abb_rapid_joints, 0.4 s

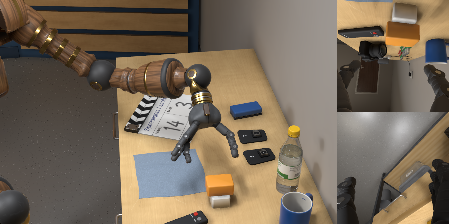R joints 53 0 62 0 -114 -90, 699 -236 95, 0 0 -100, 0 100 0, 126, tips 0 -75 145, 23 74 147, 0 74 147, -23 74 147. L joints 43 25 64 62 -74 -143, 780 339 133, 61 -55 -58, 67 74 0, 111, tips 0 65 145, 23 -101 131, 0 -63 147, -23 -103 129. Torso joints 795. Camera 1464 -640 1122, -53 62 -58, 77 64 -2
T_ROB_R: MoveAbsJ [52.8,-0.1,61.6,-0.1,-114.4,-90.0], vmax, fine, tool0;
T_ROB_R: g_MoveTo 126.1;
T_ROB_R: Set_thumb [0.0,-75.3,145.1];
T_ROB_R: Set_index [23.0,73.6,146.7];
T_ROB_R: Set_middle [0.0,73.6,146.7];
T_ROB_R: Set_ring [-23.0,73.6,146.7];
T_ROB_L: MoveAbsJ [42.8,25.1,63.5,62.2,-73.7,-142.9], vmax, fine, tool0;
T_ROB_L: g_MoveTo 110.7;
T_ROB_L: Set_thumb [0.0,65.0,144.9];
T_ROB_L: Set_index [23.0,-100.5,131.1];
T_ROB_L: Set_middle [0.0,-63.4,146.6];
T_ROB_L: Set_ring [-23.0,-102.9,128.8];
Set_torso [795.0];

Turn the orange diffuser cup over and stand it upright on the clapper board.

T_ROB_R: MoveAbsJ [52.8,-0.1,61.7,-0.1,-114.5,-90.0], vmax, fine, tool0;
T_ROB_L: MoveAbsJ [52.2,21.2,46.0,57.2,-75.2,-153.6], vmax, fine, tool0;
T_ROB_L: g_MoveTo 110.8;
T_ROB_L: Set_thumb [0.0,65.3,144.8];
T_ROB_L: Set_index [23.0,-102.9,128.4];
T_ROB_L: Set_middle [0.0,-63.7,146.5];
T_ROB_L: Set_ring [-23.0,-103.0,128.7];
